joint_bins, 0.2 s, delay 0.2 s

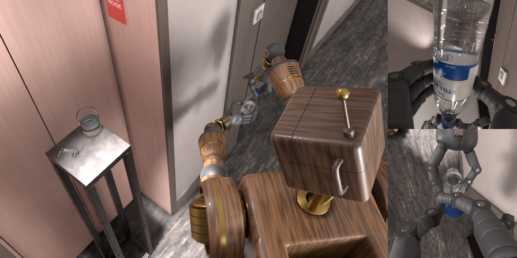R joints 68 -10 36 2 -99 -33, 761 -91 1134, 7 12 -99, 73 67 13, 24, tips 0 -18 145, 23 -12 138, 0 24 147, -23 87 141. L joints 41 -10 30 -84 49 -28, 765 -71 1024, 55 -83 -4, 83 55 9, 50, tips 0 35 144, 23 -32 147, 0 -32 147, -23 -33 146. Torso joints 905. Camera -302 346 2295, 60 -9 -79, -12 -99 2

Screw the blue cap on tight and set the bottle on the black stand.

127 128 129 128 128 206 20 128 128 128 128 128 128 128 128 128 128 128 128 128 128 128 128 128 128 70 128 128 128 128 128 128 128 128 128 128 128 128 128
